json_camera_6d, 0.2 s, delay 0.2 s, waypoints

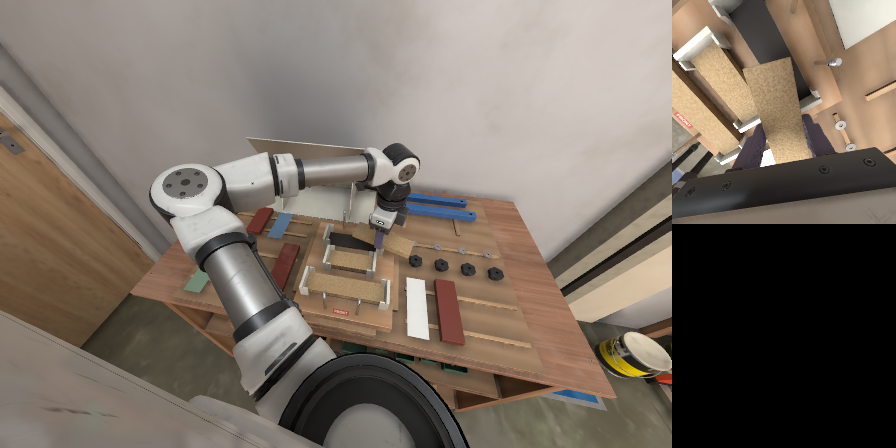R 127 36 610, 1 70 72, 49 -63 61, 50. Base. Camera 590, 0 -69 -72
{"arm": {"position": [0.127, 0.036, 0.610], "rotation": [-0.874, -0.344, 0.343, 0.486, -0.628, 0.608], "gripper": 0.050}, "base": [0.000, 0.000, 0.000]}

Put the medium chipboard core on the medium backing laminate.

{"arm": {"position": [0.061, 0.014, 0.649], "rotation": [-0.974, -0.158, 0.161, 0.225, -0.698, 0.680], "gripper": 0.045}, "base": [-0.001, 0.000, 0.000]}
